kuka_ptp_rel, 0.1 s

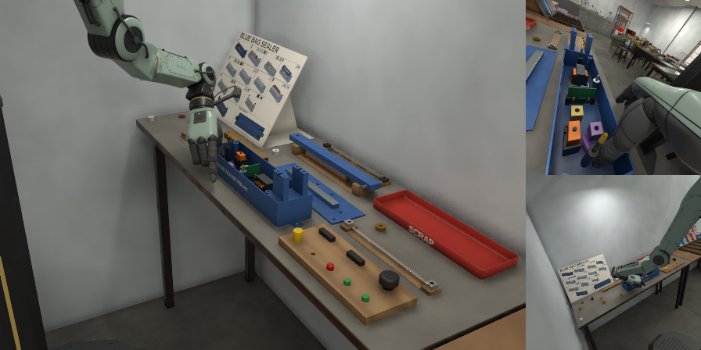R joints -25 18 50 -28 -105 161, 454 36 29, 10 -24 -97, -64 -76 13, 82, tips 20 -14 147, 19 123 149, 8 52 89, -14 48 80. Torso joints 836. Base. Camera -225 -1154 671, 51 74 -43, 83 -56 2

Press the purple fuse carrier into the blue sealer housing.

PTP_REL {A1 0.05, A2 -0.41, A3 0.65, A4 -0.07, A5 0.33, A6 0.17}
GRIP(81.7)
